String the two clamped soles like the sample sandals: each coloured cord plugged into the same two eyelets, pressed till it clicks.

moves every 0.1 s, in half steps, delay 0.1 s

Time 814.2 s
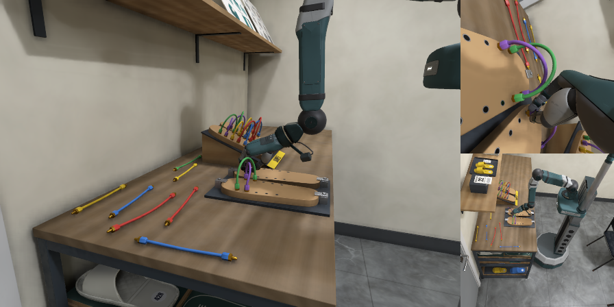C515 R515569451477587544403479489004t507536624i519551625m509559628e557439434

R502502506t503493499i499511500m500507498
Rt506493500i501513500m499504498
R500498506t506498500i505514501m499500498
R498492505t505501501i505512502m498497499
R499490503i503504501
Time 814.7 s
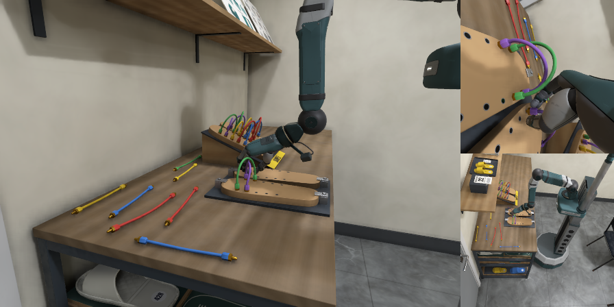C515 R515569451477587544403480489019t512529624i520561624m509566626e557439434

R501492502t502501500i501498500
R501496502i501496500m499499500
hold
hold
Rt500504500i500496500m500494499
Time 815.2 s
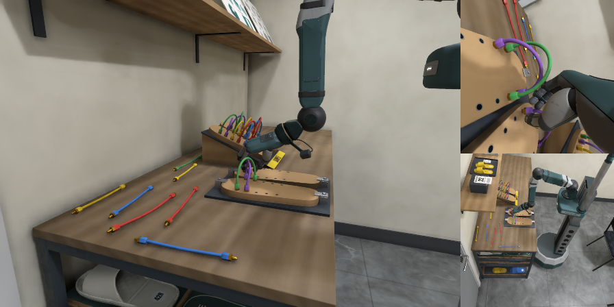C515 R515567452477587544403480490017t515531624i524563625m507563626e557437434

Ri500495500
Rt500504500i500495500m500494500
Rt500504500i500495500m500495500
Rt500499500i500495500m500495500
Ri500495500m500494500
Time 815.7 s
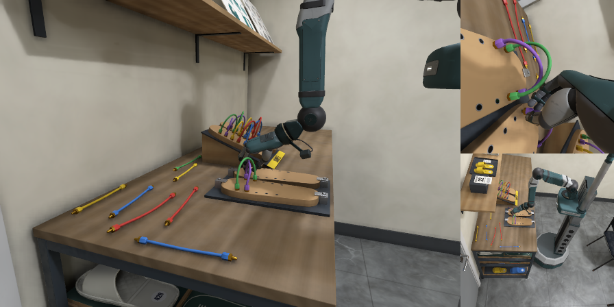C515 R515567452477587544403480490007t515534625i524556626m507556626e557437434

Ri500495500m499494500
Ri500495500m499499500
R500502500502498499500i500494499
R500506500504496499500t501505499i499498499m500496498
R499510498504496499500t501513497i498495498m500492497
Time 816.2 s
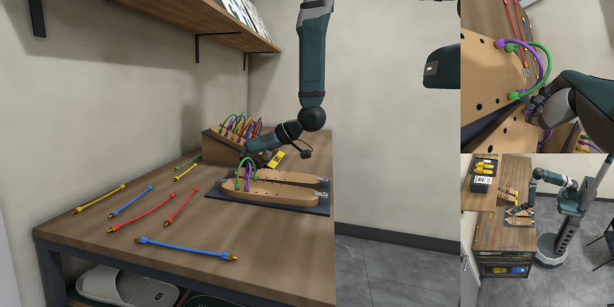C515 R515567452477586545403480488004t515532625i525550626m506553626e557437434

R500516496t502519494i497493497m499489495
R503520497t503524491i497490495m499487493
R500522500t504526490i497489495m498486493
R499522503t504527489
R505524502
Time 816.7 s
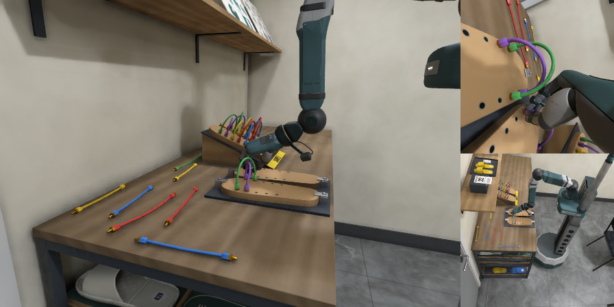C515 R515568452476586546403480487001t514533624i524547624m509552625e557439434

R507526502t504528489
R503526503499500496500
R501526502
R499526498
R500524496
